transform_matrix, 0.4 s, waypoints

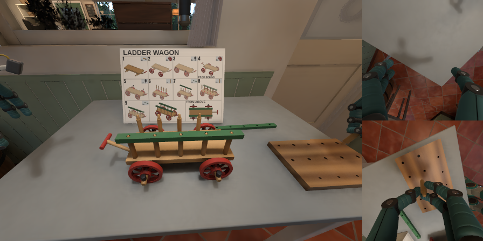R 409 -465 855, 1 -1 -100, -95 32 -1, 0, tips 0 -10 145, 12 11 147, -12 2 144. L 438 379 881, 1 0 -100, -85 -53 0, 118, tips 0 69 145, 12 -67 147, -12 -67 147. Base. Head -3 36. Camera 196 -5 1051, 81 -4 -58, -5 -100 0
right matrix: -0.316 -0.949 0.007 0.409 -0.949 0.316 -0.013 -0.465 0.010 -0.010 -1.000 0.855; gripper: 0.000; thumb: 0.000 -0.010 0.145; index: 0.012 0.011 0.147; middle: -0.012 0.002 0.144
left matrix: 0.534 -0.846 0.005 0.438 -0.846 -0.534 -0.003 0.379 0.006 -0.003 -1.000 0.881; gripper: 0.118; thumb: 0.000 0.069 0.145; index: 0.012 -0.067 0.147; middle: -0.012 -0.067 0.147
base: 0.000 0.000 0.000
head: -0.051 0.620

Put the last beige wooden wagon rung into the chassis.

right matrix: 0.010 -1.000 -0.016 0.432 -1.000 -0.010 -0.023 -0.318 0.023 0.017 -1.000 0.877; thumb: 0.000 -0.002 0.141; index: 0.012 0.001 0.143; middle: -0.012 0.001 0.143
left matrix: 0.534 -0.846 0.007 0.439 -0.846 -0.534 -0.003 0.379 0.006 -0.004 -1.000 0.881; thumb: 0.000 0.068 0.145
head: -0.053 0.619
